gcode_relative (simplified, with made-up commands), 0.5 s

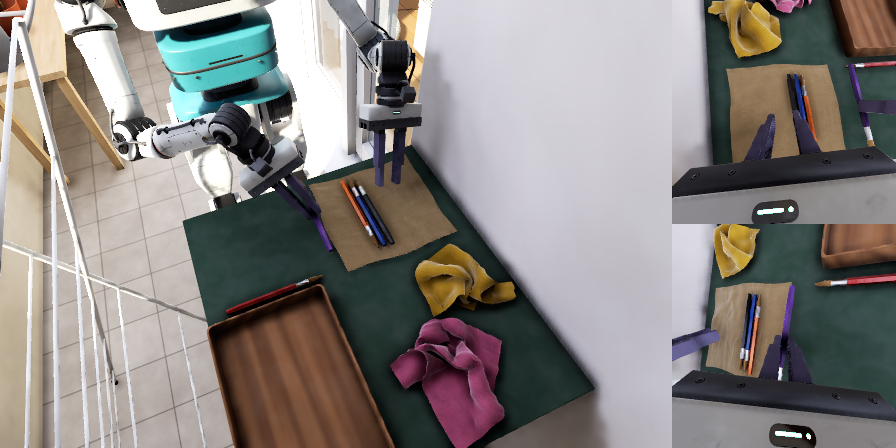R 519 61 64, 32 43 -85, -2 -89 -45, 12. L 513 249 76, 47 -21 -86, -3 -97 23, 32. Base. Camera 1050 -75 784, -54 19 -82, 38 92 -3

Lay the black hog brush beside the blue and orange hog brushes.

T1 G91 G1 X3.4 Y64.6 Z-2.8 A0.0 B0.0 C0.0 S8.5
T2 G91 G1 X-3.1 Y25.9 Z19.2 A8.1 B-6.1 C0.9 S41.7
